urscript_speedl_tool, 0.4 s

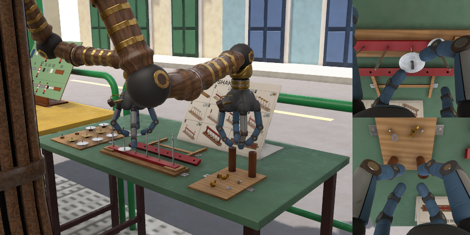R 202 408 1290, 0 100 0, -4 0 100, 39, tips 0 -30 179, 29 0 179, 0 29 179, -29 0 179. L -162 430 1464, 0 100 0, -100 0 -5, 42, tips 0 33 163, 121 0 175, 0 -28 162, -121 0 175. Base. Camera 520, 0 24 97, 100 2 0

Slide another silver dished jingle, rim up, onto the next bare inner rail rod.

speedl(in_tool([0.000, 0.000, 0.000, 0.00, 0.00, 0.00]), a=5) # right
rq_move(203) # right
set_thumb([0.000, 0.000, 0.000]) # right
set_index([0.000, 0.000, 0.000]) # right
set_middle([0.000, 0.000, 0.000]) # right
set_ring([0.000, 0.000, 0.000]) # right
speedl(in_tool([0.000, -0.001, 0.142, 0.00, 0.00, 0.00]), a=5) # left
rq_move(220) # left
set_thumb([0.000, 0.000, 0.000]) # left
set_index([0.000, 0.000, 0.000]) # left
set_middle([0.000, 0.000, 0.000]) # left
set_ring([0.000, 0.000, 0.000]) # left
set_base([0.000, 0.000, 0.000])
